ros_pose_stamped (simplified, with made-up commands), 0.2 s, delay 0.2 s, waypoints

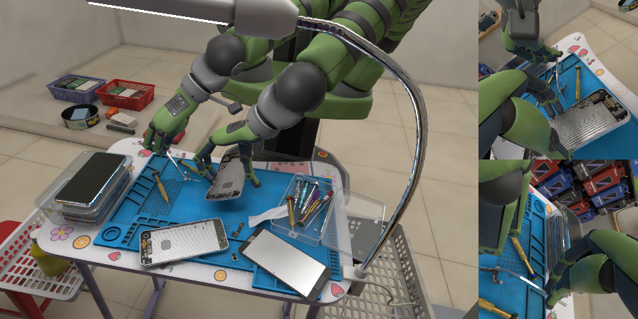R 614 -231 72, -21 -42 -88, 90 -44 -1, 0, tips 15 33 146, 24 47 144, 7 46 144. L 650 -55 55, 0 -1 -100, -5 100 -1, 81, tips 15 11 143, 23 -85 144, 6 -86 144. Camera 1110 80 477, -76 -20 -61, -28 96 3
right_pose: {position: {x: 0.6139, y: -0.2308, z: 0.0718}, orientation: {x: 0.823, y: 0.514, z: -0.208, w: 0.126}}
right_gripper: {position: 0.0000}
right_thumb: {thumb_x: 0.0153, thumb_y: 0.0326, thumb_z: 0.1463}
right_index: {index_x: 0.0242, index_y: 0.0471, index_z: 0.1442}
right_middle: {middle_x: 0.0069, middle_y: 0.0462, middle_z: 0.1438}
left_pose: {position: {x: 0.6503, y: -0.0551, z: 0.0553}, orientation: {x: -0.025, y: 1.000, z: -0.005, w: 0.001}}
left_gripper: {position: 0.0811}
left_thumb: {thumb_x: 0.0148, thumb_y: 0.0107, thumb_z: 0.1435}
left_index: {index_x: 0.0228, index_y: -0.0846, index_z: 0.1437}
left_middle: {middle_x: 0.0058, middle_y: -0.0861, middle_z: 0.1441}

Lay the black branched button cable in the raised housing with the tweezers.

right_pose: {position: {x: 0.5940, y: -0.2335, z: 0.1215}, orientation: {x: 0.823, y: 0.512, z: -0.209, w: 0.127}}
right_thumb: {thumb_x: 0.0157, thumb_y: 0.0412, thumb_z: 0.1459}
right_index: {index_x: 0.0230, index_y: 0.0431, index_z: 0.1426}
right_middle: {middle_x: 0.0065, middle_y: 0.0419, middle_z: 0.1417}
left_pose: {position: {x: 0.6471, y: -0.0542, z: 0.0546}, orientation: {x: -0.046, y: 0.997, z: -0.060, w: 0.007}}
left_gripper: {position: 0.0654}
left_thumb: {thumb_x: 0.0142, thumb_y: 0.0060, thumb_z: 0.1449}
left_index: {index_x: 0.0231, index_y: -0.0811, index_z: 0.1437}
left_middle: {middle_x: 0.0060, middle_y: -0.0837, middle_z: 0.1437}
